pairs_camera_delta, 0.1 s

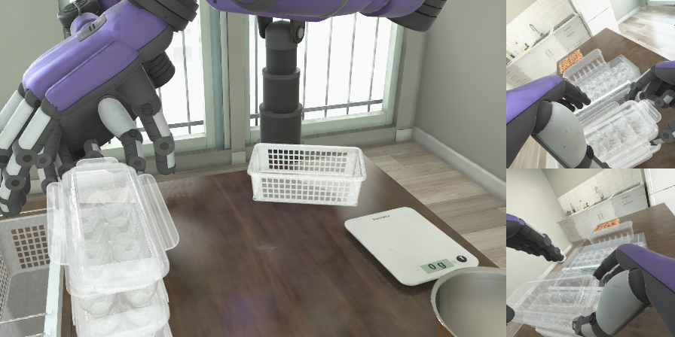R -260 33 837, 31 81 -49, -93 17 -31, 60, tips 26 24 218, 26 142 219, 11 79 110, -17 75 98, -39 74 89. L -217 6 695, -1 86 51, 94 -17 31, 168, tips 26 14 215, 37 -181 218, 7 -186 217, -22 -189 210, -49 -185 177. Camera 590, -1 -89 -45

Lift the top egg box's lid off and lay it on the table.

R: position x=+0 y=+0 z=+0 grip=-15 thumb thumb_x=+2 thumb_y=+35 thumb_z=-6 index index_x=+3 index_y=-35 index_z=-5 middle middle_x=+0 middle_y=+0 middle_z=+0 ring ring_x=+0 ring_y=+0 ring_z=+0 little little_x=+1 little_y=+0 little_z=+0 | L: position x=+0 y=+0 z=+0 thumb thumb_x=+0 thumb_y=+10 thumb_z=-2 index index_x=+0 index_y=-7 index_z=-2 middle middle_x=+0 middle_y=-2 middle_z=+0 ring ring_x=+0 ring_y=+0 ring_z=+0 little little_x=+0 little_y=+0 little_z=+0
